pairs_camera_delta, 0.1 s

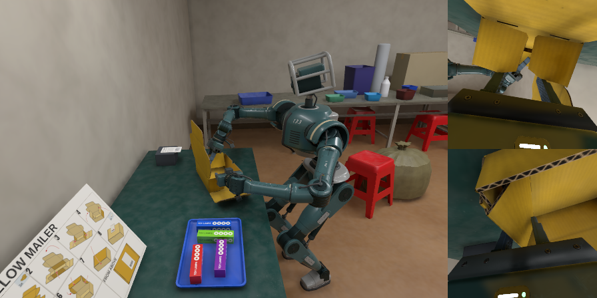R -86 69 1422, -43 90 8, 34 25 -91, 36. L 1 117 1226, -25 -12 96, -96 15 -23, 63. Base. Camera 672, -4 -92 -39

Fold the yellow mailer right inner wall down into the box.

R: position x=-2 y=+11 z=+9 rotation rx=+4.5 ry=-1.1 rz=+3.4 grip=-14 | L: position x=-1 y=+8 z=+2 rotation rx=-0.5 ry=+0.2 rz=-0.8 grip=+1 | base forward=+0 left=+0 turn_left=+0.0
